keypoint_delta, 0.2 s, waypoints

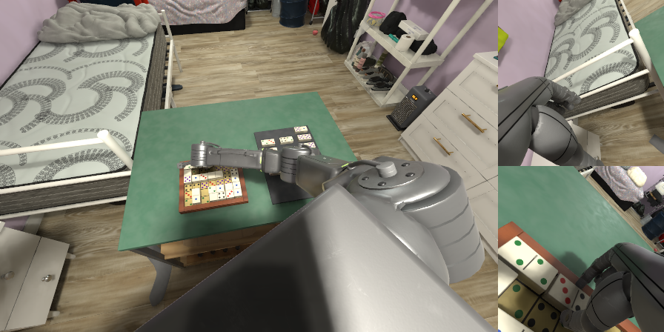R -174 659 445, 0 100 0, -18 0 98, 18, tips 13 17 104, 13 59 105, 5 38 53, -8 36 47, -19 35 43. L -516 282 36, 0 100 0, 57 0 -82, 81, tips 13 10 103, 18 -89 104, 3 -90 105, -11 -90 102, -24 -88 86. Base. Head -35 57. Camera 1416, 0 84 55, 100 0 0

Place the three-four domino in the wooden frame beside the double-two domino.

R500500500501501496499501505t500498500i500505500m500500500r500499501l500500500 L500500500 B500500500
